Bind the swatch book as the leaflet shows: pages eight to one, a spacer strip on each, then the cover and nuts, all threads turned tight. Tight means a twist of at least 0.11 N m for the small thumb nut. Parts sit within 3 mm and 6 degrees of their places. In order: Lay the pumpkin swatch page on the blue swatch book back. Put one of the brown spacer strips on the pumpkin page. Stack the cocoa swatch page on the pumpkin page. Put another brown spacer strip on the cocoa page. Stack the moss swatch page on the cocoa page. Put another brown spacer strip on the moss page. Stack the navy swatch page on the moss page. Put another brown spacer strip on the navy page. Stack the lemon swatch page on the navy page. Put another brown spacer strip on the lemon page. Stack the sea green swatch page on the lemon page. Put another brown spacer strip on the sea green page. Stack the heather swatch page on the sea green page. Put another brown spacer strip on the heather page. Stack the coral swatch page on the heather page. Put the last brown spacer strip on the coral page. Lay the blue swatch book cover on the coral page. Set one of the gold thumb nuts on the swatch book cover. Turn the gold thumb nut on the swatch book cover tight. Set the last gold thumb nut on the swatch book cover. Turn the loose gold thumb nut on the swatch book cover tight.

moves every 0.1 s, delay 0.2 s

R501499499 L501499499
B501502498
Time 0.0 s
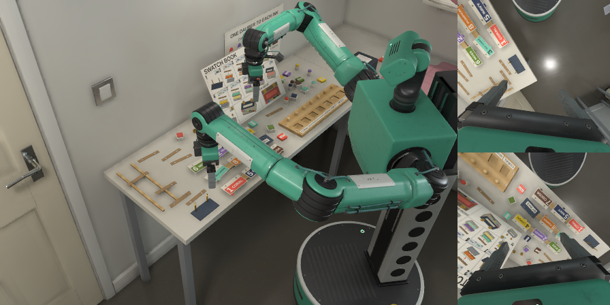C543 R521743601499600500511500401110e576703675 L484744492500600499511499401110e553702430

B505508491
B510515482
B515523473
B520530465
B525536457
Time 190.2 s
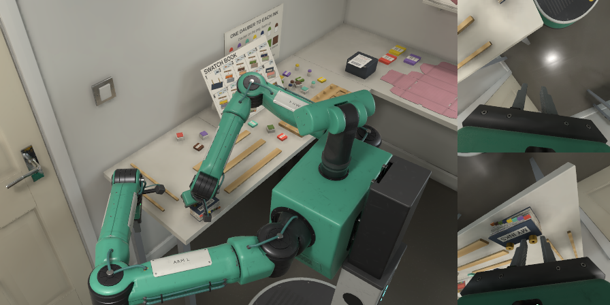C543 R466801512477587544411499455028e519715562 L426789477500600500514500401028e432726385

R501491500501499500500 L521499516500484500500
R502485500502497501479 L521499516500484500500
R507484501505493503500 L521500516500484500500
R513486502507489504500 L521500516500484500500
R519490502508486506500 L521501516500484500500
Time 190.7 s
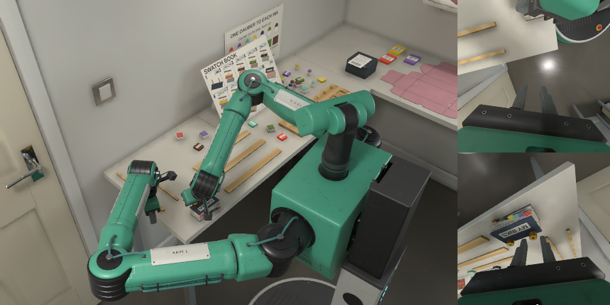C543 R466797512474585545412500452007e520710561 L436789486500600500543500410028e430724394

R523494501508485507500 L522501516500484500500
R524496500508485507500 L522501516500484500500
R524496500508486507500 L521502516500484500500
R524496500507486507500 L520503516500484500500
R524496500507486508500 L521503516500484500500e499498524
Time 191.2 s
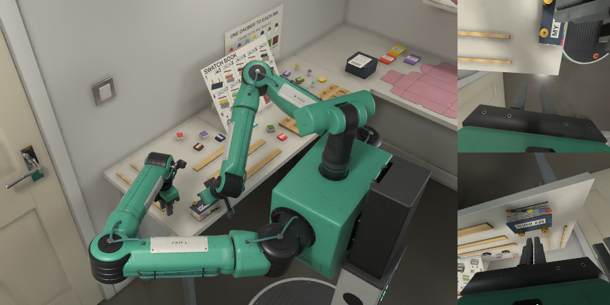C543 R478793513450572548430500428004e523702561 L449790495500600500571500429028e429724405

R524496500506487508500 L521503516500484500500e499498522
R523496499505487507500 L521503516500484500500e500499524
R518497499504490506500 L521504515500484500500
R512498499502493504500 L520504515500484500500
R506498500501497502500 L519505514500485500500
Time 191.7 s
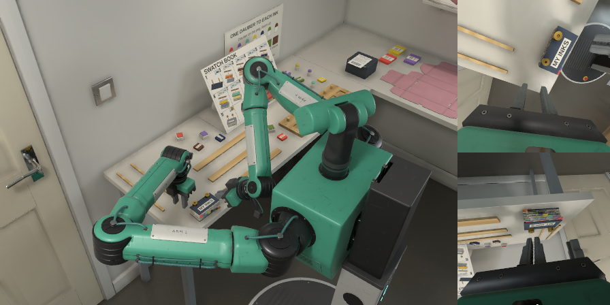C543 R490791512430559540450500413004e523698559 L460793504500600500589500454028e428723418

R503499500 L517505514500486500500
L514503511500489500500
L510502507500493500500
R501499500 L506501503501496500500
hold
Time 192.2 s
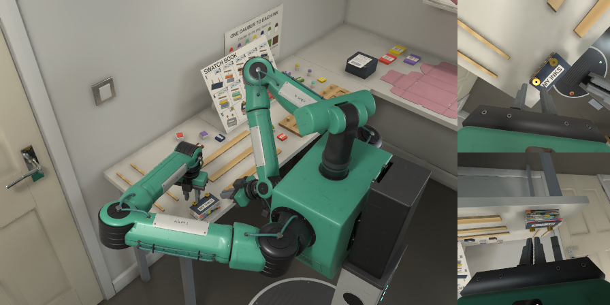C543 R491791512428558539453500412004e523698559 L467795510500600499597500476028e429724427

L501499500500500500500
hold
hold
hold
R501500501
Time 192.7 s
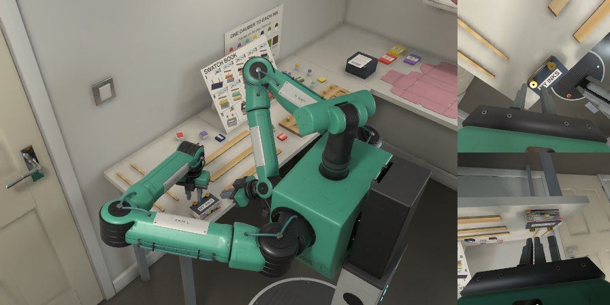C543 R491791512428558539453500412004e523698559 L468796511500600500597500477028e429724427

hold
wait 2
R496503503 L501506499
R491509506 L501513499
R485514508 L501515500
R483516509 L501513501500500500483
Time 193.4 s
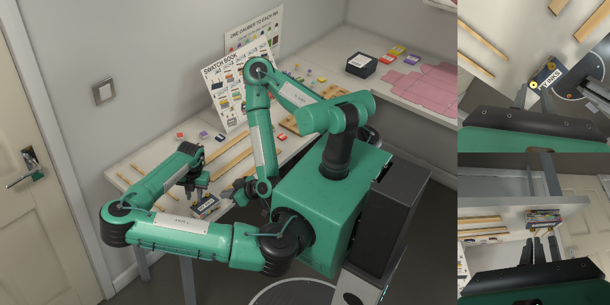C543 R490793513428558539452500412004e523699560 L468798511500600500597500477028e429726428

R487514508501500501500 L501507500
R493512505
R497509502 L501501499
R500507500 L501502500
R501504500 L501502500500500500494
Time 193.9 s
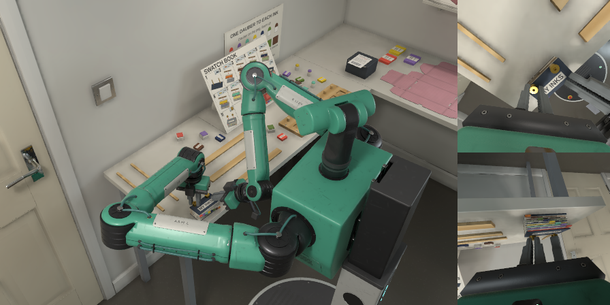C543 R483800517428557539452500412004e521705561 L468802511500600500597500477016e429728428

R501502500
hold
hold
L501502500500522500500e501499503
R501502500 L501502500500544500500
L501502499500552500500
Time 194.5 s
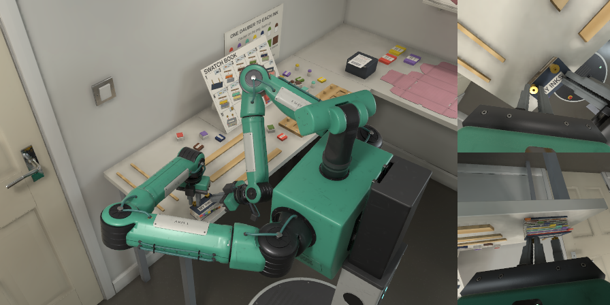C543 R482801517427556539452500412004e521705561 L468802511500600500596500473016e429727428

L501502499500553500500
L501502500500553500500e500499501
L501502500500553500500
L501502500500553500500
L501502500500553500500
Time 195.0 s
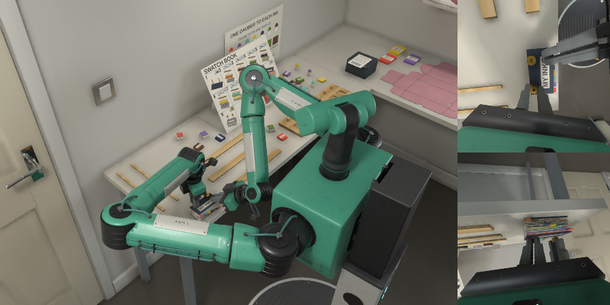C543 R482801517427556539452500412004e521705561 L468802511500600500522500402016e429727428

L501502500500553500500e500502501
L501502500500553500500
L501502500500553500500e500500501
L501502500500553500500
L501502500500553500500
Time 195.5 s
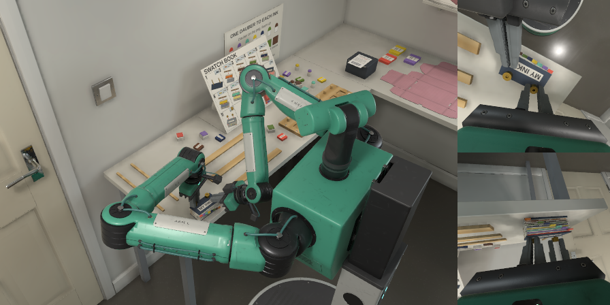C543 R482801517427556539452500412004e521705561 L468802511500600500437500422016e429727428

L501502500500553500500e500501501
L501502500500553500500
L501502500500549500500
L501502500500531500500
hold
